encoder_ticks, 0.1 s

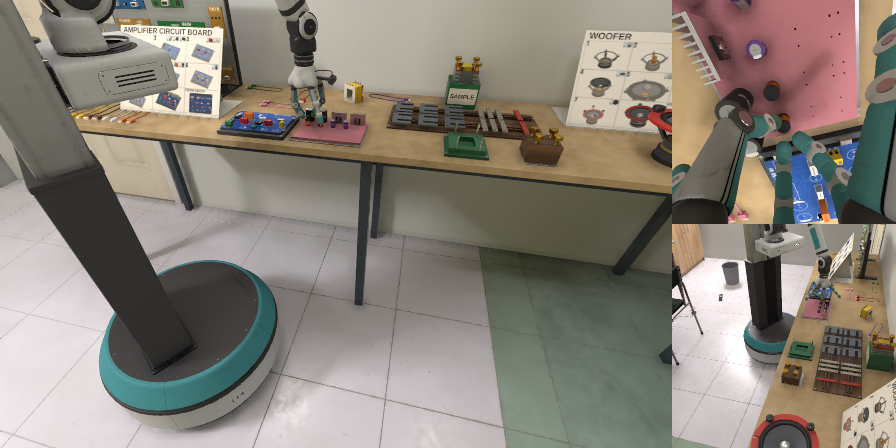R joints 2 45 105 0 30 -147, 571 -19 834, -1 0 -100, -81 58 0, 20, tips 0 -19 146, 112 -36 130, 10 14 146, -11 14 146, -112 -36 129. Torso joints 732. Base. Camera -81 -889 1239, 52 58 -63, 74 -67 -1
2073,2563,3245,2047,2386,381,20,0,-19,146,112,-36,130,10,14,146,-11,14,146,-112,-36,129,732,0,0,2048

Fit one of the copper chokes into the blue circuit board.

2073,2572,3243,2047,2380,382,20,0,-18,147,112,-36,129,10,15,147,-11,14,147,-113,-36,129,732,0,0,2048
